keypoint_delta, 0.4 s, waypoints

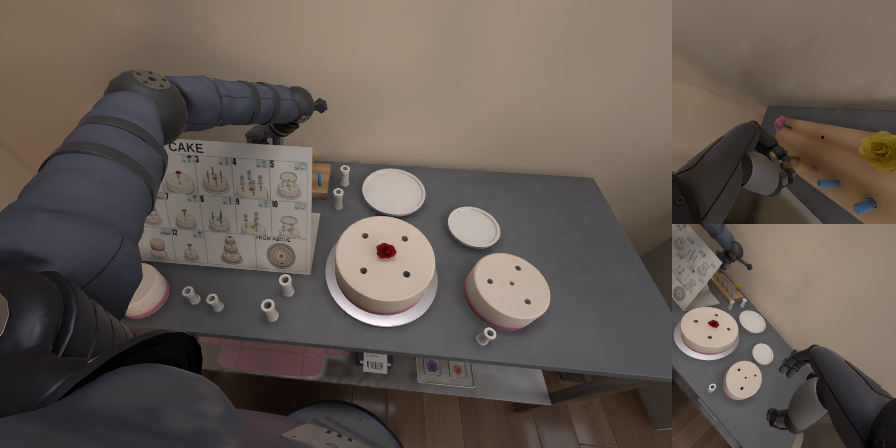R 405 252 178, 0 100 -1, -18 1 98, 54, tips 15 12 124, 23 81 125, 7 81 125, -10 41 66, -21 39 59. L -184 557 634, -17 97 -19, 75 0 -67, 1, tips 15 -35 124, 16 -56 126, 6 -44 65, -10 -40 58, -21 -40 53. Base. Head 25 53. Camera 664, 0 80 60, 100 0 0

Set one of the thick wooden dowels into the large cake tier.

R500500499501500497499500505t500499500i500500500m500500500r500500500l500500500 L538416500488501509498500507t502486495i503514494m500499498r500500499l500499499 B500500500
